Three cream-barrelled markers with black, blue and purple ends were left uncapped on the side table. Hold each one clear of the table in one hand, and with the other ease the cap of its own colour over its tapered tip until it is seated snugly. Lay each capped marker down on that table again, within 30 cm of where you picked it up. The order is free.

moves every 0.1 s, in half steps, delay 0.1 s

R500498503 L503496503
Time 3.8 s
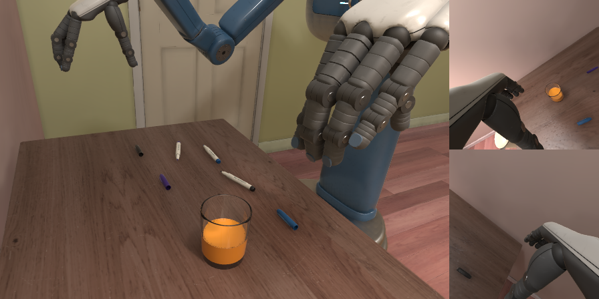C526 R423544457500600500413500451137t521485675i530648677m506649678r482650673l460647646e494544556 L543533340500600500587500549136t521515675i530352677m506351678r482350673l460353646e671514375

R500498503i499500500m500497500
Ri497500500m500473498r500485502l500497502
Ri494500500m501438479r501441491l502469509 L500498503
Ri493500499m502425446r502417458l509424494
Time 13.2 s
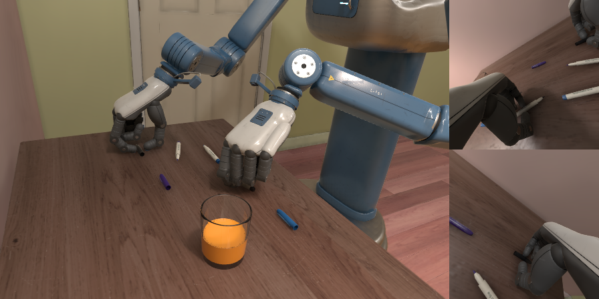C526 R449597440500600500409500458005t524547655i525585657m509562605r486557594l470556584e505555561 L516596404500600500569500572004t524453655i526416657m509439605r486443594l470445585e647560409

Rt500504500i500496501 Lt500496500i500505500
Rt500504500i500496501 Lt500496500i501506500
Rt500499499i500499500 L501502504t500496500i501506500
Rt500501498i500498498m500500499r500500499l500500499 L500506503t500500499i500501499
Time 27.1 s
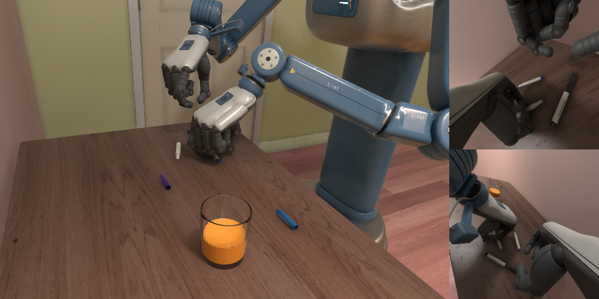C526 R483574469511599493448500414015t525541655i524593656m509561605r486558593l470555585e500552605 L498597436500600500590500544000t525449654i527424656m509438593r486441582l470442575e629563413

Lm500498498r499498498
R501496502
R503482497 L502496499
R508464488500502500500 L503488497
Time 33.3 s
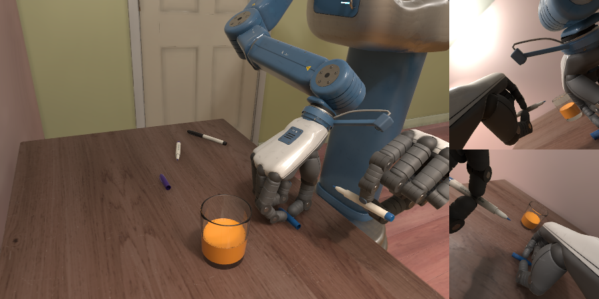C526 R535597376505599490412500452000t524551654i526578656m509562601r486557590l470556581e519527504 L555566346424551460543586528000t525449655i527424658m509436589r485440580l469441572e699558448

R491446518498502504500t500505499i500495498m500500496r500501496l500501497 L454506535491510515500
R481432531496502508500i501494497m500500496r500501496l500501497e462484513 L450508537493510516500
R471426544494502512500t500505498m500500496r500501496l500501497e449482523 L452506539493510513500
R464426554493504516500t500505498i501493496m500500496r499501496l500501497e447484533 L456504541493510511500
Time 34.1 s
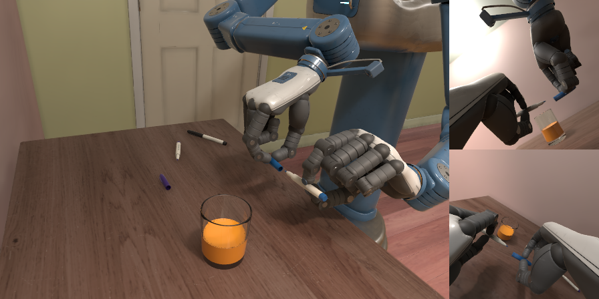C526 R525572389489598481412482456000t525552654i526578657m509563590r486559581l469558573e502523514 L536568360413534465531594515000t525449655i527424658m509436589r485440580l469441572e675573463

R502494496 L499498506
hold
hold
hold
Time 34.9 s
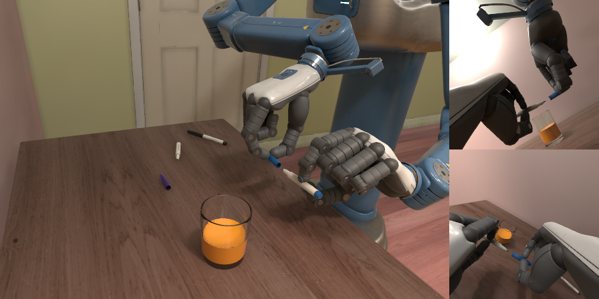C526 R524572388488597477412479458000t525552654i526578657m509564589r486560580l469559572e502523515 L536568361412534466531594515000t525449655i527424658m509436589r485440580l469441572e675573463

R502502490490498498500
R504500492
Lt502494498i500506496
hold
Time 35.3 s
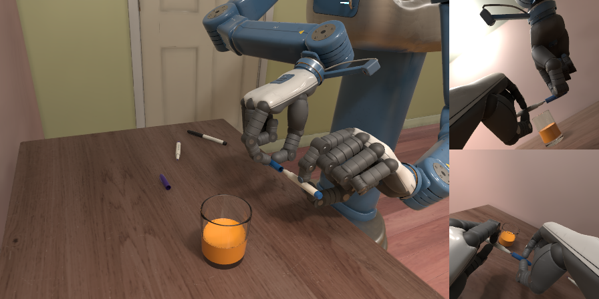C526 R525573385492595470412479458000t525552654i526578657m509564589r486560580l469559572e503525516 L536568361412534466531594515000t525449655i527424658m509436589r485440580l469441572e675573463

hold
R498494501499492498500
R497492500497488500500
R496494501497492500500
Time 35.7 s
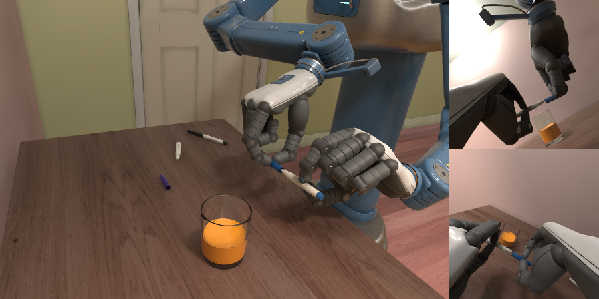C526 R525573384492595470413479456000t525552654i526578657m509564589r486560580l469559572e502525516 L536568361412534466531594515000t525449655i526424657m509436589r485440580l469441572e675573463

hold
hold
hold
hold
R497494500
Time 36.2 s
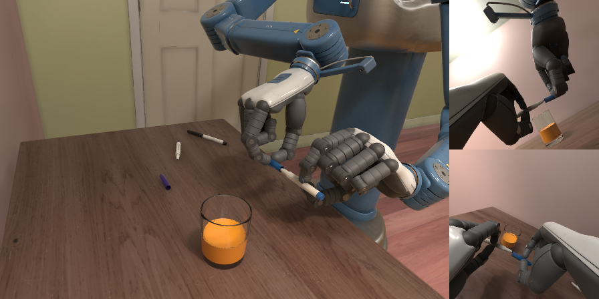C526 R525572384494595469414479453000t525552654i526578657m509564589r486560580l469559572e500525518 L536568361412534466531594515000t525449655i526424657m509436589r485440580l469441572e675573463

R495494497
R497494497
R502496499
R504496499
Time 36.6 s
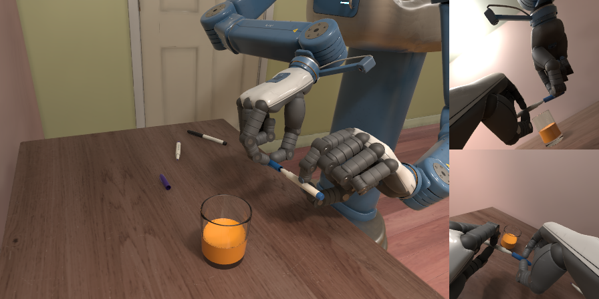C526 R524572383494595469414479453000t525552654i526578657m509564589r486560580l469559572e500524517 L536568361412534466531594515000t525449655i526424657m509436589r485440580l469441572e675573463

R503498497
R505498496e504492489
R505498496e504492489
hold
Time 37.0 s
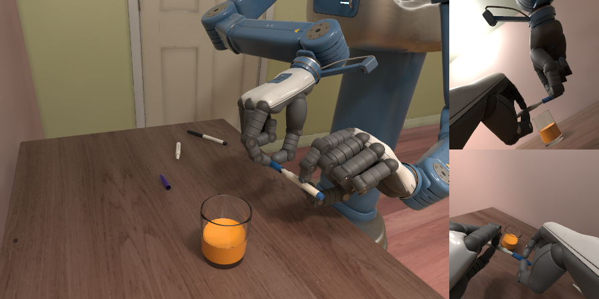C526 R525572382494595469414479453000t525552654i526578657m509564589r486560580l469559572e501524516 L536568361412534466531594515000t525449655i526424657m509436589r485440580l469441572e675573463

R501496502
hold
hold
R503498497501498502500t500506498i502490494l501500501 Lt501492496i502507496r500499500
R504498492t500513495i503485491m500499502r500500501l501500502 Lt502485492i503513492m500501502r500500501l501501501
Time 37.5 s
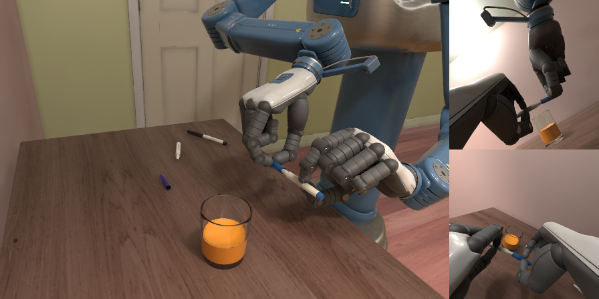C526 R525572381494595469414479453000t525552654i526578657m509564589r486560580l469559572e501523516 L536568361412534466531594515000t525449655i526424657m509436589r485440580l469441572e675573463

R504498489500496500500t501519491i504480486m500500501l501500501 Lt502479489i504519488
R504498489500496500500i505479486r499500500 Lm500501500
R505496491t501517492i504480487m500501499r499501499l500500499 Lt502479489i503520488m500500499r500499499l500499499
R509496492t501513495i503484490m500500498r500501498
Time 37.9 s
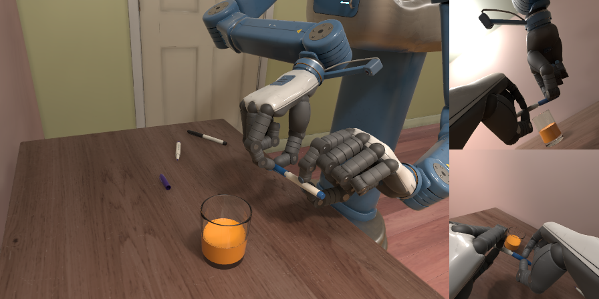C526 R526572379494595469416479451000t525553654i527578657m509564590r486560581l469559573e502523514 L536568361412534466531594515000t525448655i527424657m509437591r486440581l469442573e675573463

R509496492t500508497i502488492m500501497r500501497l500501498 Lm500499499
R508496491t501509496i503486491m500500499r500501498
R510496490t502511495i503484490l501500500
R511496488t503514494i504483489
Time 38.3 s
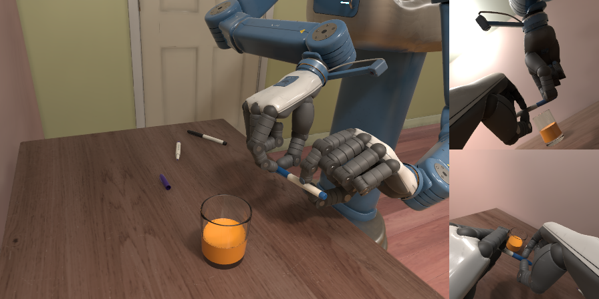C526 R527572377494595470416479451000t523553654i526578657m509565588r486561578l468560571e504522512 L536568360413534466531594515000t524448655i526424658m509436589r486439580l469440572e675573463

R516494487t504516493i499482487r500500501
R517492489t506517492i499480486
R512496493t509519492i505479485
R509496495
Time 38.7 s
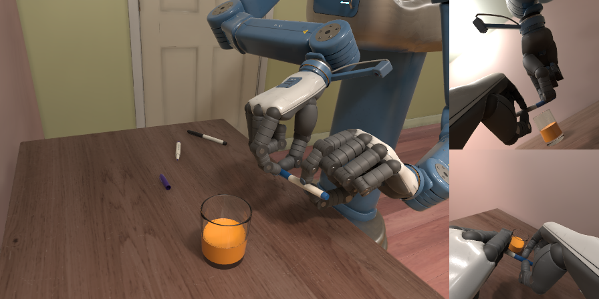C526 R528572375494595470416479451000t519553654i526578658m509564588r486561579l469560572e506522510 L536568360413534466531594515000t522448655i526424658m509436589r486439580l469440572e675573462

Rt509518492
hold
hold
R509496495
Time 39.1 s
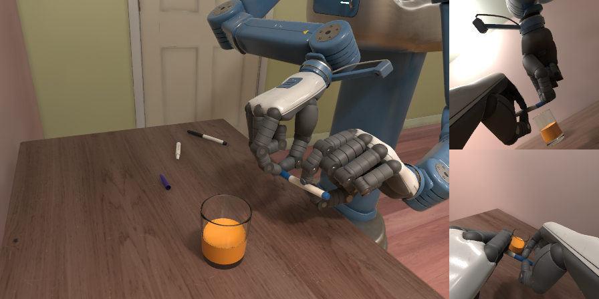C526 R528572375494595469416479451000t519554654i526578658m509564588r486561579l469560572e506522510 L536568360413534466531594515000t522448655i526424658m509436589r486439580l469440572e675573462

R512496493 Lt507479489i505521486
R512494493
R512494493
R512494493
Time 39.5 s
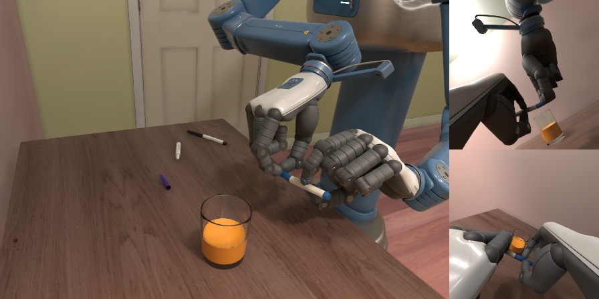C526 R528572374494595469416479451000t519554654i526578658m509564588r486561579l469560572e506522510 L536568360413534466531594515000t521448654i526424658m509436589r486439580l469440572e675573462

Rt510518492
hold
hold
R508496501e501494492
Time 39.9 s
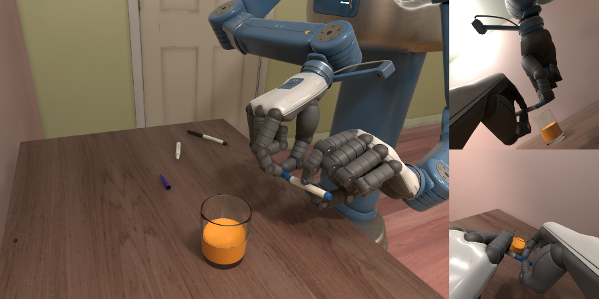C526 R528572374494595469416479451000t519553654i526578658m509564588r486561579l469560572e507522510 L537568360413534466531594515000t522448654i526424658m509436589r486439580l469440572e675573462

R505496506
R502496509
R499496508
R498496510
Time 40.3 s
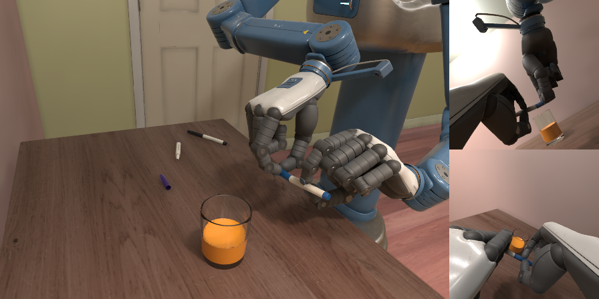C526 R528572375494595469416478451000t521553654i526578658m509564588r486561579l469560572e505522511 L536568360412534466531594515000t522448654i526424658m509436589r486439580l469440572e675573462

R499496511
R499498508
hold
hold
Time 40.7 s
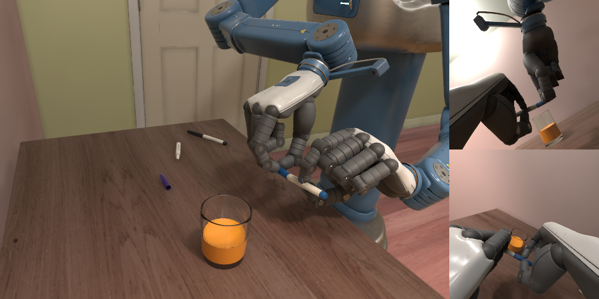C526 R527572376494595469416479451000t522553654i526577657m509564588r486561579l469560572e504522512 L536568361412534466531594515000t523448655i526424658m509436589r486439580l469440572e675573463

Rt508519492
hold
R498498501496494498500
R496500501492486496500
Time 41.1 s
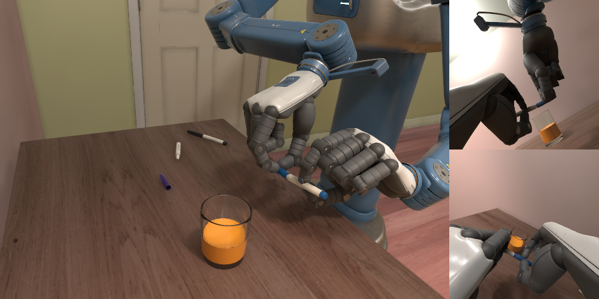C526 R527572376494595469416479450000t523553654i526577657m509564588r486561579l469560572e504522512 L536568361412534466531594515000t523448655i526424658m509436589r486439580l469440572e675573463

R496502498491484495500
R499500496489486493500
R503498495492490496500
R507496492
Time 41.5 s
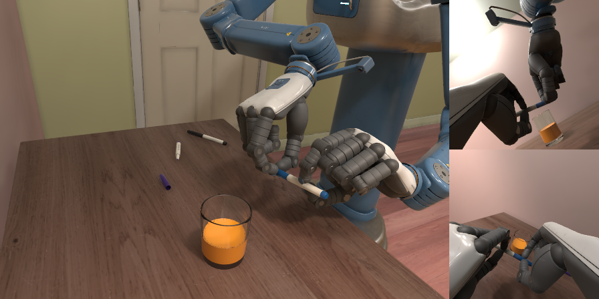C526 R527572375501593463421478443000t523553654i526577657m509564588r486561579l469560572e500524517 L536568361412534466531594515000t523448655i526424658m509436589r486439580l469440572e675573463

R511496491e507492487 Lt507479489i505520486
R512496490
R514494489
R516494487
